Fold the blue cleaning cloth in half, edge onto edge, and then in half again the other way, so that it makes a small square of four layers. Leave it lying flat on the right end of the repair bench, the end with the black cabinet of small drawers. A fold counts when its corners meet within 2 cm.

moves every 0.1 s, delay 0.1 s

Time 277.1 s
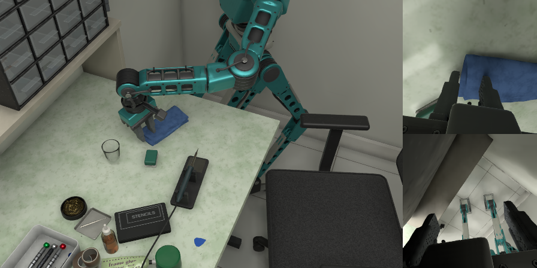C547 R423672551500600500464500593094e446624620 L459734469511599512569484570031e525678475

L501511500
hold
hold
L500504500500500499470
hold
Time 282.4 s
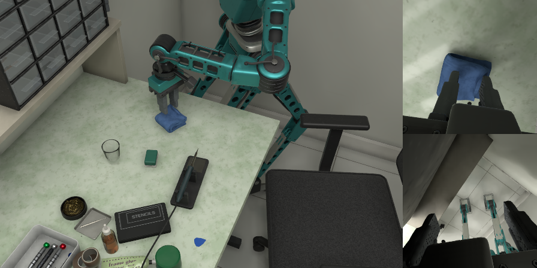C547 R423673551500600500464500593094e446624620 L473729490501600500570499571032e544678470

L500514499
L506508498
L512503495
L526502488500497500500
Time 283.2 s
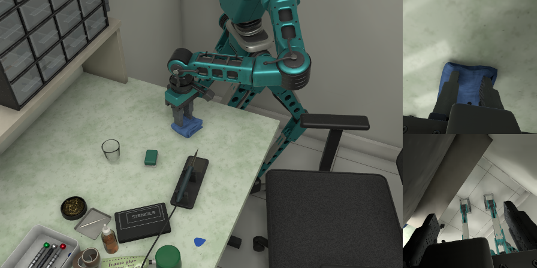C547 R423672551500600500464500593094e446624620 L488734483500600500564500577032e559671468

L545501480500492499500
L545501480500492499500
L545502480500492499500
L544501480500492500500e525461512
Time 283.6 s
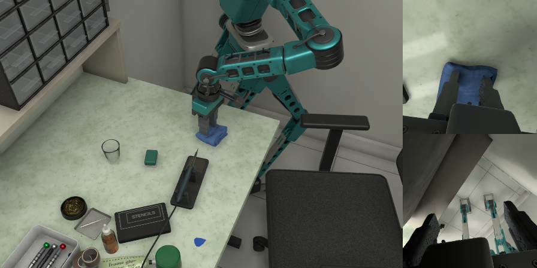C547 R423672551500600500464500593094e446624620 L508734473500600500554500584032e578650470

L544501481500492500500e523465514
L538501484500492499500
L531501487500492499500
L518502492
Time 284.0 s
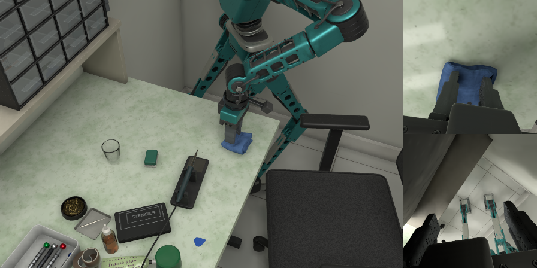C547 R423672551500600500464500593094e446624620 L524734466500600500544501590032e585639474

L507501497500498500500
L502501499
hold
L501500500
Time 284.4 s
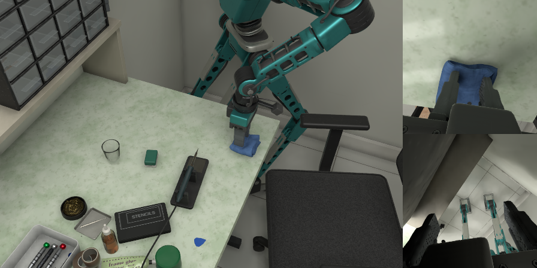C547 R423672551500600500464500593094e446624620 L528734464499600500540501592032e587636476

L501490500
L501477499
L506463497
L512455495
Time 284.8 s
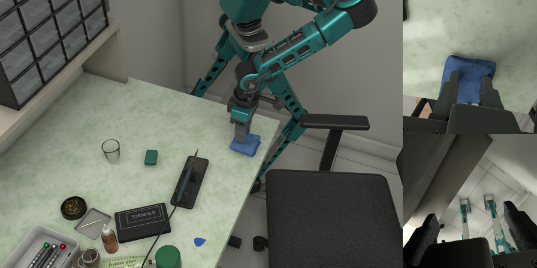C547 R423673551500600500464500593094e446624620 L529727464500600500540500592032e589633478

L517456493
L518463493
L512478495
hold
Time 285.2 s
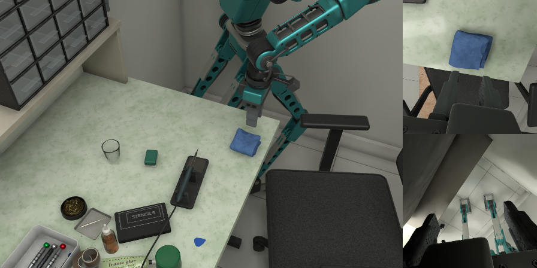C547 R423672551500600500464500593094e446624620 L536709461499600500540501592032e597622488

hold
hold
hold
hold
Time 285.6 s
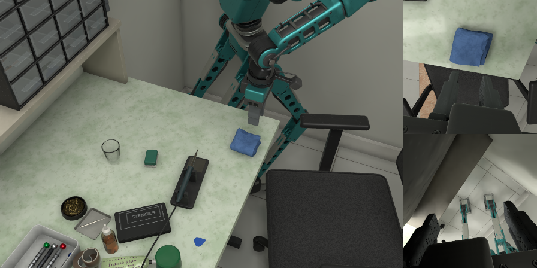C547 R423672551500600500464500593094e446624620 L536709461500600500540500592032e597622488

hold
hold
hold
hold
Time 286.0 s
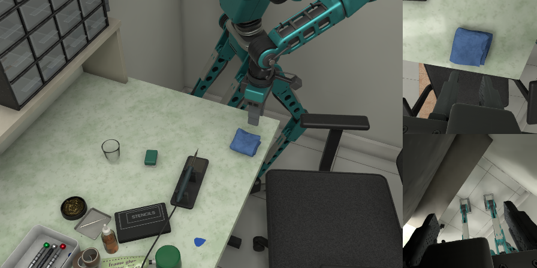C547 R423672551500600500464500593094e446624620 L536709460500600500540500592032e597622488

hold
hold
hold
hold
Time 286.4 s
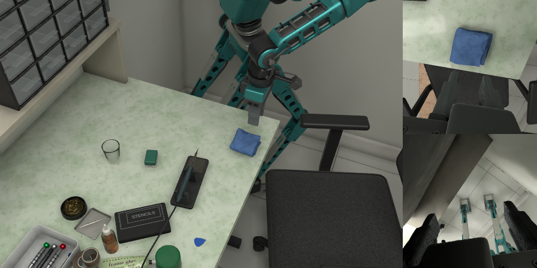C547 R423672551500600500464500593094e446624620 L536709460500600500540500592032e597622488

done
